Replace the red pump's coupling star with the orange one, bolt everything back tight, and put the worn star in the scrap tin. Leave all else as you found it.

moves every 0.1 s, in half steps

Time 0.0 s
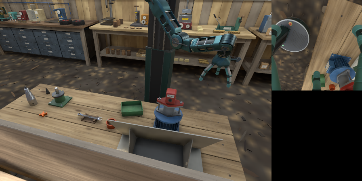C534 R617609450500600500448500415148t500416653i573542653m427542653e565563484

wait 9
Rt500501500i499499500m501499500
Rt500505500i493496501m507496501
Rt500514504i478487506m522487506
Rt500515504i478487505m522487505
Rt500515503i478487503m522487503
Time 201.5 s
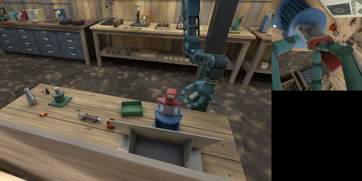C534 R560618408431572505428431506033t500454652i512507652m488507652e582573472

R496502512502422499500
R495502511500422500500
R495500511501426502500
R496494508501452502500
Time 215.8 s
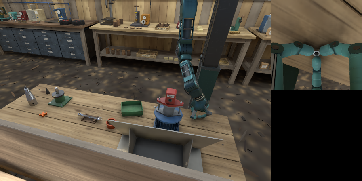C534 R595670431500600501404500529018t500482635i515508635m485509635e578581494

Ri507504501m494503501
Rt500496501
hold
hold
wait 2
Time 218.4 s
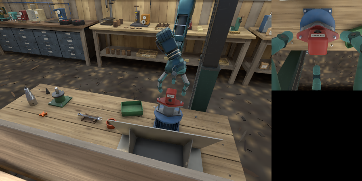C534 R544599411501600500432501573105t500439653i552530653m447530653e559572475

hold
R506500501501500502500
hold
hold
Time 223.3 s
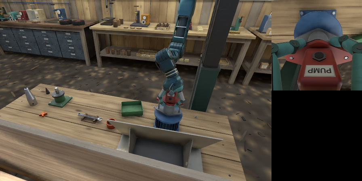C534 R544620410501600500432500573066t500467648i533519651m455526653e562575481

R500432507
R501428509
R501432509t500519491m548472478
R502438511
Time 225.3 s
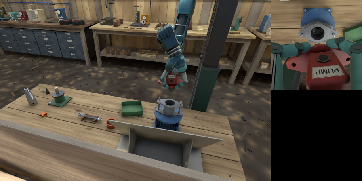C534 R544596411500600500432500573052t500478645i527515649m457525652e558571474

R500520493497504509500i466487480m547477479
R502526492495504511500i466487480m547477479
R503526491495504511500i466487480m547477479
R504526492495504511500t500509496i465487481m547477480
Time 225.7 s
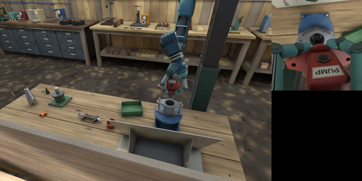C534 R544603408493600496435498576052t500478645i527515649m457525652e561574477

R502524496497502509500i465487481m547477480
R501522497499502506500i465487481m547477480
R502520499i465488480m547477479
R501520502i465488480m547477479
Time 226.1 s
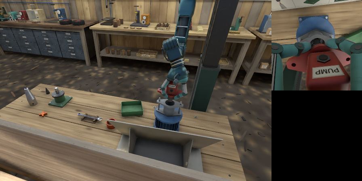C534 R544609407489599495436497576052t500478645i527515649m457525652e564575480

R501516502498500501500i465488480m547478479
R501508502t500508496i465488480m547478479
Ri465488480m547478479
Ri465488480m547478479
Ri465488480m547478479
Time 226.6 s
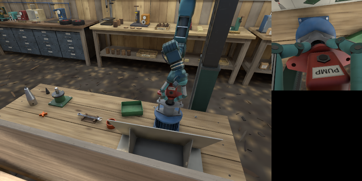C534 R544612407489599494436497576052t500478645i527515649m457525652e564576481

Ri465489480m547478479
Rt500508497i465489480m547478479
R500494500t500507497i464489480m547478479
Ri464489480m547478479
Ri464489480m547478479
Ri464489480m547478479
Ri464490480m547478479
Ri464490480m547478479
R501498502i464490480m547479479
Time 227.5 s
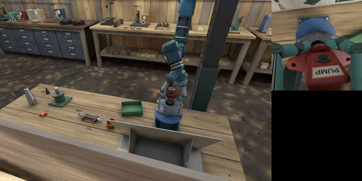C534 R544612407489599494436497576052t500478645i527515649m457525652e564576481

R501506502t500506497i464490480m547479479
R502512503i464490480m547479479
R502512503i464490480m547479479
R501512502i464490480m547479479
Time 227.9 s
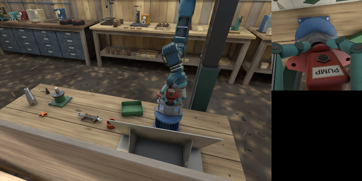C534 R544615407489599494436497576052t500478645i527515649m457525652e565576482

R501512502t500506498i464491480m547479479
R501508502i464491480m547479479
R501504502i463491480m547479479
R501502502i463491480m547479479
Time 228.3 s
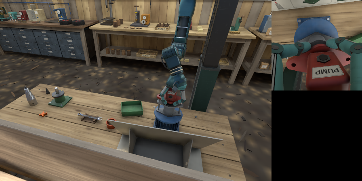C534 R544618407489599494436497576052t500478645i527515649m457525652e565577483

R502502503t500505498i463491480m548479479
R501500502i463491480m548479479
Ri463491480m547479479
Ri463492480m547479479
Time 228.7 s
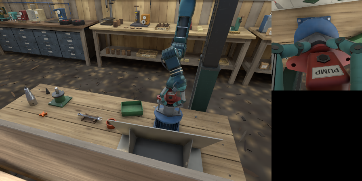C534 R544619407489599494436497576052t500478645i527515649m457525651e565577483

Ri463492480m547480479
Ri463492480m547480479
Ri469482481m499501501
Rm492505501
Rm491505501
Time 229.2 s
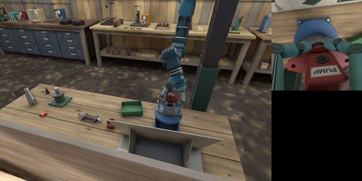C534 R544619406489599494436497577052t500480644i521512648m449530652e565577482

R504498509502500499500i474486483m497501501
Ri476488484m506496502
R511498512i478490485m513492501
hold
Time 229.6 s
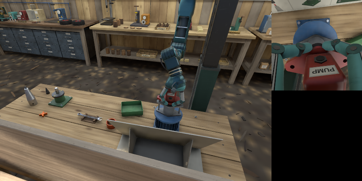C534 R543619406489599493436498577052t500481644i519511648m446531652e565577483

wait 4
Rm504498500
Rm507496500
Rm511494500
Rm514492499
Rm517490499
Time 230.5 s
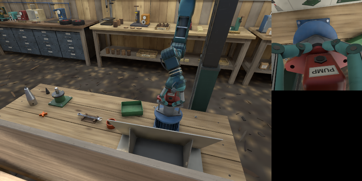C534 R543619406489599493436498576052t500481644i519511648m446531652e565577483

Rm519489499
Rm521488499
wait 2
R509504511t500501499i488493493m502499500
Rt500501500i499500500m499500500
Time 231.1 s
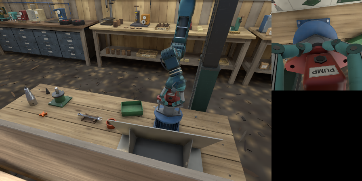C534 R543619406489599493435498576052t500481644i519511648m447531652e565577483

R509502511t500499502i500500502
Rt500499503i500500501m498501500
Rt500499503i499499500
Rt500498503i499499500m499501500
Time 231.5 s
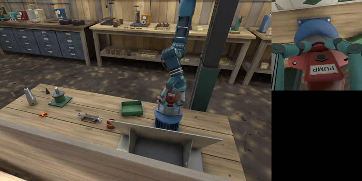C534 R544619406489599494435498576060t500479647i524514651m444533652e565577483

Rt500478505i515508502m494503500
Rt500466505i529517502m490506500
Rt500463503i536521500m487507500
Rt500475500i523513499m492504500
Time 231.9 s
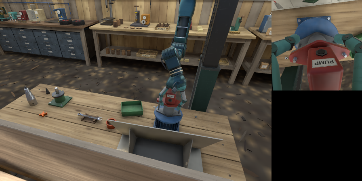C534 R544619407489599494436497577106t500447654i548528654m434538652e565577483

Rt500487499i510506499m498501500
Rt500494500m503498501
Rt500497500m504498501
Rm504498500
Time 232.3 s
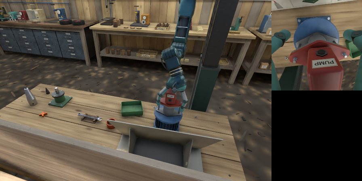C534 R544619407489599495436497577124t500433653i558533652m433539653e565577483

Rm504498500
Rm504498500
Rm504498500
Rm504498500
Rm504498500
R500500500
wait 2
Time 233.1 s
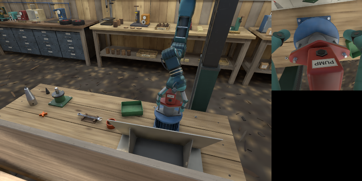C534 R544619407489599495436497577118t500433653i558533652m441534652e565577483

R499502506501498494500
R496504512505494489500
R497504517507494488500
R496504515505494489500
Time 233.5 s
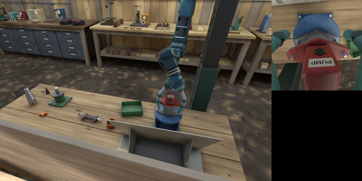C534 R544620410495600497433499575118t500433653i558533652m441534652e563576482

R498508511504496492500
R500512507504498495500
R501514504502498496500
R499516503
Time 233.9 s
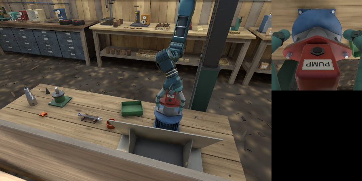C534 R544623411500600500432500573118t500433653i558533652m441534652e562576482

hold
hold
hold
Rt500503500i496498500m504497500
hold
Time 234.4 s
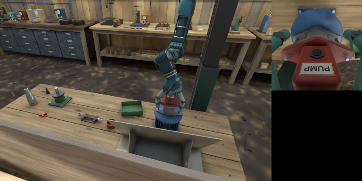C534 R544624412500600500431500573117t500433653i558533652m442534652e562576482

Rt500503500i496498500m504497500
Rt500503500i496497500m504497500
Ri496497500m504497500
Rt500503500i496497500m504497500
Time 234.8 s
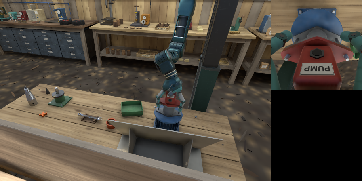C534 R544624412500600500431500573105t500438653i552530652m448530652e562576482

Rt500503500i496497500m505497500
Rt500503500i496497500m505497500
Rt500503500i496497500m505497500
Rt500504500i496497500m504497500
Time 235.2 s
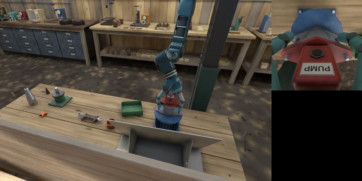C534 R544624412500600500431500573096t500441653i548528652m453527652e562576482

Rt500504500i496497500m504497500
Rt500504500i496497500m504497500
Rt500504500i496497500m504497500
Rt500504500i496497500m504498500
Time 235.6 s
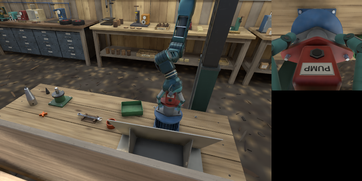C534 R544624412500600500431500573085t500446653i543525652m458524652e562576482

Rt500504500i496498500m504497499
Rt500505500i501500500m501500500
Rt500505500
Rt500505500
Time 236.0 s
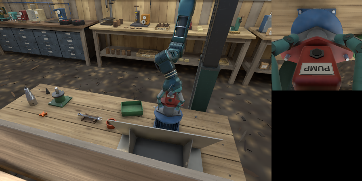C534 R544624412500600500431500573080t500451653i542524653m459524652e562576482

Rt500505499
Rt500507499i491495499m509495499
Rt500521495i473484493m527484492
Rt500533489i459476482m542476481
Rt500536486i457475478m546474476
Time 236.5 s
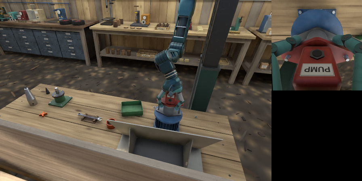C534 R544624411500600499431500573073t500457652i538522652m459523652e562576482

R501500502t500533487i459477479
Rt500531489i461478481m546473478
Rt500529490i463480482
Ri463480482
R502498506t500528490i463481482m547472477
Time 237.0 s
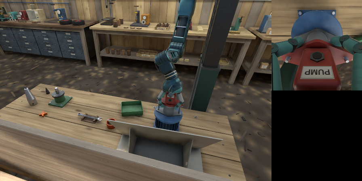C534 R544624411500600500431500573069t500461651i535520651m457525652e562576482

R501498504i462481482
R502494503i462482482
R502488503i462483482
R501482504i462483482
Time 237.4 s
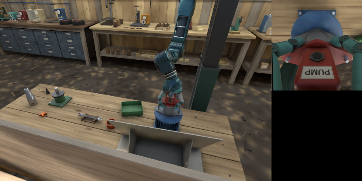C534 R544624410500600500431500573069t500462651i534520651m457525652e562576482

R501478504i462484482
R501474504i462485482
R502472506500500500500i462486482
R502472506t499526490i462486482
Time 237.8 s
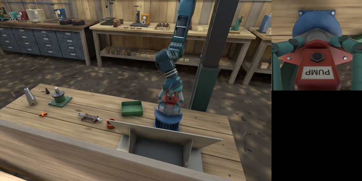C534 R544621410500600500431500573068t500462651i533519651m456525653e562576481

R502474506t499526490i462486482
R502476506i462487482
Rt499525491i462487483
Rt499525491i462488483
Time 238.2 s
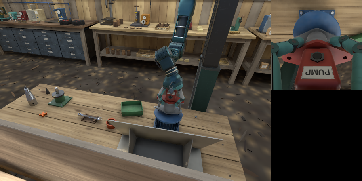C534 R543619410500600500431500573068t500462651i533519651m456525653e562575481

Rt499525491i462488483
Rt499525491i462489483
R501480504t499525491i462489483
R502464506i463490484
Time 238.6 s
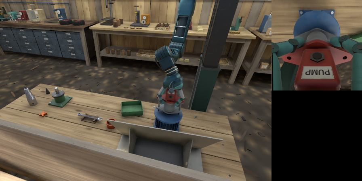C534 R543618410500600500431500573068t500462651i533519651m456525653e561575481

R503452505t499524492i463490484m548471476
R503448505t499524492i463491484
R502438503t499524492i463491484
R501440502t499524492i463492485
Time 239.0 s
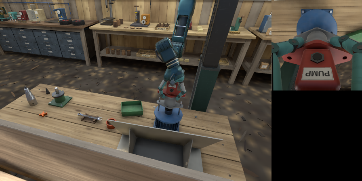C534 R544608411500600499431501573068t500462651i533519651m456525653e561575479

R501446502t499523492i463492485
R501450502t499523492i463493485
R501450502t499523492i463493485
R499452503t499523492i463494485
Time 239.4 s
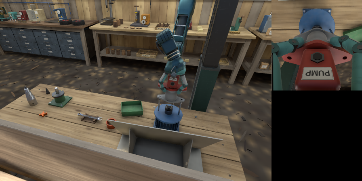C534 R544600411500600500432500573068t500462651i533519651m456525653e559573476

R501462502t499522492i463494485
R501478502t499522492i463495485
Rt499522492i463495485m548471475
Rt499522492i463496485m548471475
Rt499522493i463496486m548471476
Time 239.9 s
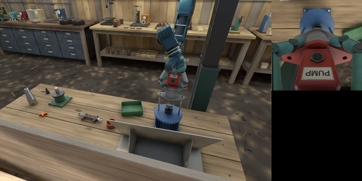C534 R544596411500600500431500573068t500462651i533519651m456525653e558572475

R517490501t499522493i463496486m548471476
R547490498t499522493i463496486m548471476
R570490497t499522492i463496485m548471475
R578490498t499522492i463496485m548471475
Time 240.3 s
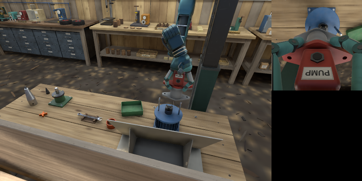C534 R552596410500600500431500573068t500462651i533519651m456525653e562573475

R580492497t499522492i463496485m548471475
R582496496502500499500t499522493i463496486m548471476
R584500497t499522493i463496486m548471476
R588502495502500499500t499522492i463496486m548471475
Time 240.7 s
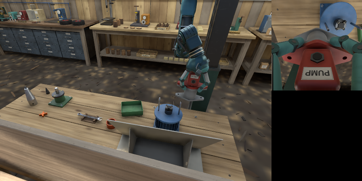C534 R570596409500600500431500573068t500462651i533519651m456525653e570575476

R590504495t499522492i463496486m548471475
R590504495502500499500t499522492i463496486m548471475
R584512497502500499500t499522492i463497486m548471475
R571522498502500499500t499522492i463497486m548471475
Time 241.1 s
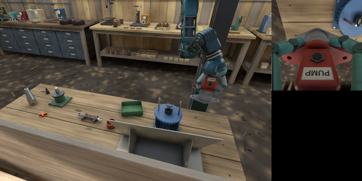C534 R589600408500600502431499573068t500462651i533519651m456525653e577575477

R552538499t499522492i463497486m548471475
R535554498502500499500t499522492i463497486m548471475
R520572501t499522492i463497486m548470475
R507584500t499522492i463497486m548470475
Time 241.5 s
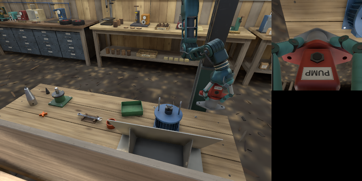C534 R597610407500600503431498573068t500462651i533519651m456525653e581577480

R499592503t499522492i463497486m548470475
R499594503t499522492i463497486m548470475
R499594503t499522492i463497486m548470475
R498592501t499522492i463497486m548470475
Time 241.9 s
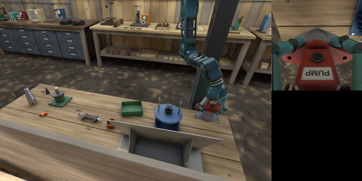C534 R598632407500600503432498573068t500462651i533519651m456525653e580578484

R498580501t499522492i463497486m547470475
R498558501t499522492i464497486m547470475
R499538498t499522493i464497487m547470475
R498526501t499522493i464497487m547470475
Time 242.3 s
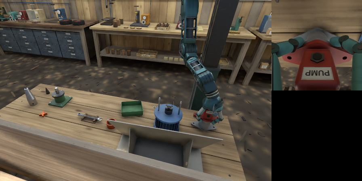C534 R598649407500600503431498573068t500462651i533519651m456525653e580578483

R498514501t499522493i464497487m547470475
Rt499522493i464497487m547470475
R499500503t499522493i464497487m547470475
Rt499522493i464497487m547470475
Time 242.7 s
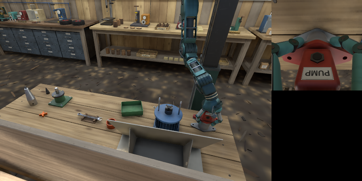C534 R598652407501600502431499573068t500462651i533519651m456525652e580578482

Rt499522493i464497487m547470475
R499506503t499511497i481497495m527483493
Rt500499500i500500501m501500500
Rt500499501i501500501m499500500
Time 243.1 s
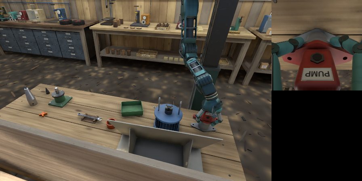C534 R598652407501600502431499573070t500461651i534520651m455526653e580578482

Rt500499501i501501501m499500500
Rt500498501i501501501m500500501
Rt500498500i502501500m499500500
Rt500487500i511506500m494503500
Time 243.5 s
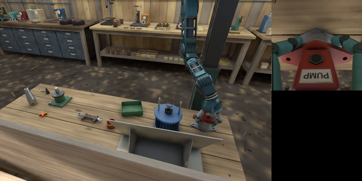C534 R598652407501600503431498573075t500459652i536521653m453527653e580578482

Rt500481500i516509500m488507499
Ri515508500
Rt500491500m495503500
Rm501499500
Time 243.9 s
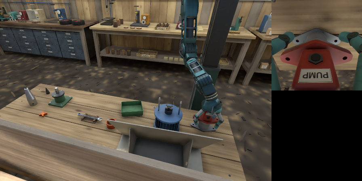C534 R597653407501600503431498573106t500441652i550529653m442533652e580578482

Rt500498500i502501500m504498500
Rm504497500
hold
hold
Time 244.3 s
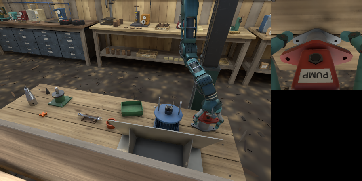C534 R597653407501600503431498573106t500439653i553530653m446531652e580578482

R502462499t500505500i495497500m504497500
R502426499t500511500i490494500m509495500
R500410500i490494500m511494500
R496412501500498500500t500508500i490494500m511494500
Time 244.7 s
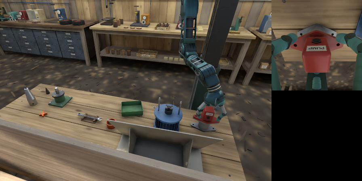C534 R598640407501600502431499573089t500448653i545526653m453527652e580578485

R481416496500490500500t500504500i490494494m510494497
R460426491501482502500t500506500i490494490m510494492
R430442484501478504500t500510494i490494487m510494488
R402456483497480507500t500512489i496498493m505497493
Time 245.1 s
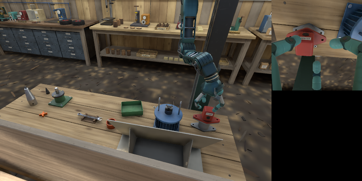C534 R586623405498600501422498563059t500458649i531518641m468518643e577577481

R387464486496490505500t500511486i497498494m504498493
R383470494t500507496i496497497m505497497
R384474505499510498500t500509500i486492492m514492492
R384482517499520496500t500498502i500500499m500500498
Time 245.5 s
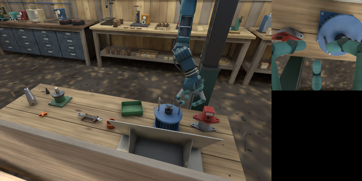C534 R561617405498600499424499565039t500470642i522513635m477513637e569575478

R386488528499522496500t500499496
R396496535501518497500i507504503
R436500526502512499500m497502501
R478500510
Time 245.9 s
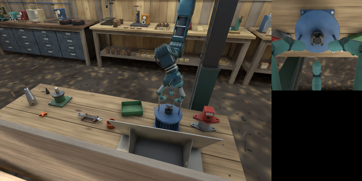C534 R544616411501600499431501573049t500467638i528516638m472516637e561575480

hold
hold
hold
hold
